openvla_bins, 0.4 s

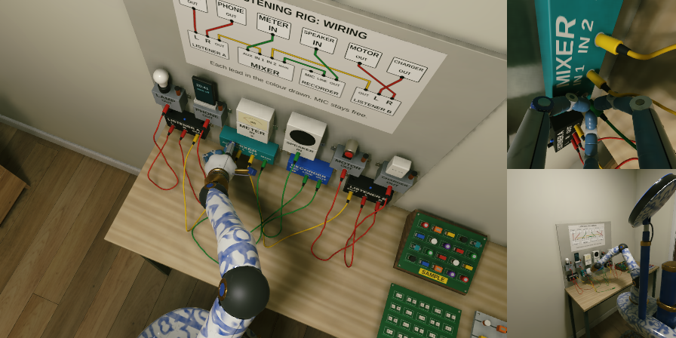R -87 -53 1285, 5 -49 87, -50 74 45, 9, tips 0 -11 133, 12 6 133, -12 6 133. Base. Camera 1282, 1 -38 -93

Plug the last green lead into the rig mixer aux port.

127 131 127 128 128 128 0 128 128 128 127 128 128 130 127 127 128 128 128
